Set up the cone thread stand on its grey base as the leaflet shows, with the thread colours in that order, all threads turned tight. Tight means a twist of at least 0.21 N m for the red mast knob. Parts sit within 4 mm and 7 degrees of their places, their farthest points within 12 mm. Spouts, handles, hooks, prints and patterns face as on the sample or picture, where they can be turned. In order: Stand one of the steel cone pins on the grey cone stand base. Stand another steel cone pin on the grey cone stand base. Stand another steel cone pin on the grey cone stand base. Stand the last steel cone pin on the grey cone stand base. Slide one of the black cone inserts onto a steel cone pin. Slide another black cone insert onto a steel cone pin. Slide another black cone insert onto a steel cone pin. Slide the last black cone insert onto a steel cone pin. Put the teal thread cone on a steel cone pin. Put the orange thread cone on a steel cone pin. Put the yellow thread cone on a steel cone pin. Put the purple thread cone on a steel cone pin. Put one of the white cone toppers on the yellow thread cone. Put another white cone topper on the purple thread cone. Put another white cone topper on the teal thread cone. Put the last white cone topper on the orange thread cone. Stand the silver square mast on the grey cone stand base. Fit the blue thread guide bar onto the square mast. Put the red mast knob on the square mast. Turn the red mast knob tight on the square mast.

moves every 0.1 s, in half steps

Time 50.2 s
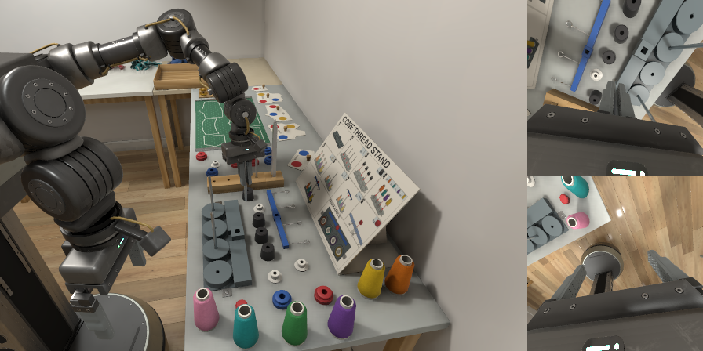C535 R449602320500600500496500400110e412522273 L488633430506599486408500461007e443541480

L486508389500542500500
L480510390498540499500
L474512391498540499500
L469512392498540499500
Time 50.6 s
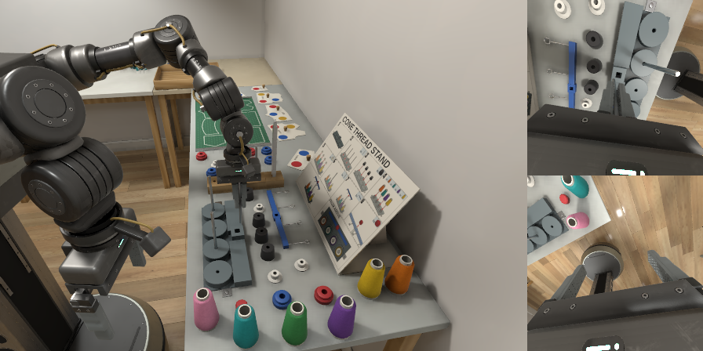C535 R449603320500600500496500400110e412522273 L485635408502599485401500489007e445542462

L465514394500540500500
L461516397500540500500
L457518399500540500500
L456518408500536500500
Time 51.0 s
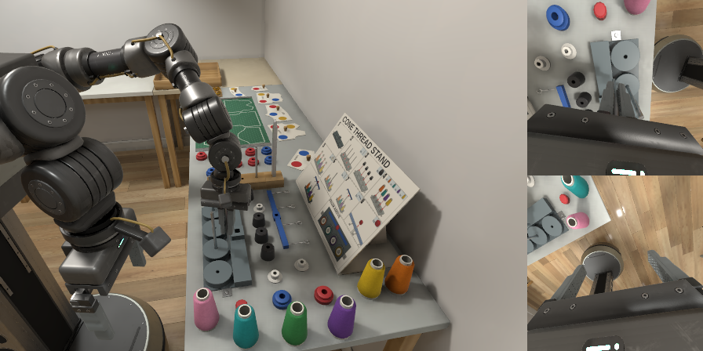C535 R449603320500600500496500400110e412522273 L478639386497599485402500517007e445544444

L463518429500530500500
L475516452498522499500
L486510474498512499500
hold
